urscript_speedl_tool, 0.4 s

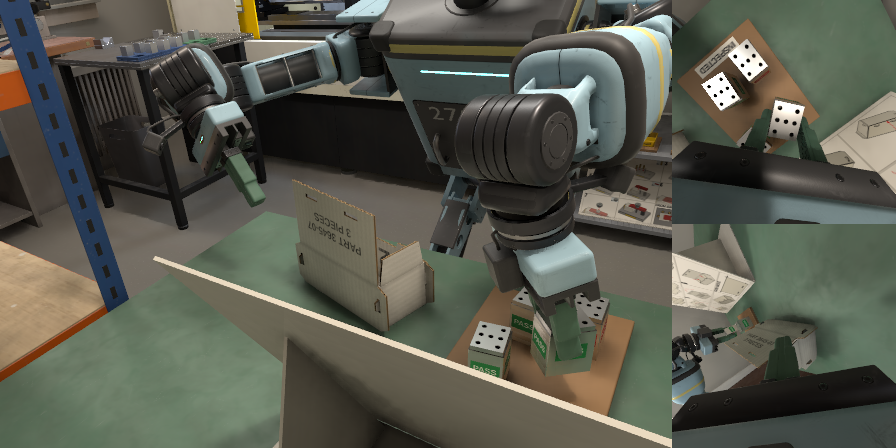R -143 303 679, 47 71 -53, -46 71 54, 0. L 182 351 408, 26 97 2, 9 0 -100, 35. Base. Camera 445, -4 47 88, 100 9 0

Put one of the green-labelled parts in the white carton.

speedl(in_tool([0.000, 0.000, 0.000, 0.00, 0.00, 0.00]), a=5) # right
rq_move(252) # right
speedl(in_tool([-0.002, -0.078, -0.142, -0.08, -0.15, 0.78]), a=5) # left
rq_move(209) # left
set_base([0.000, 0.000, 0.000])
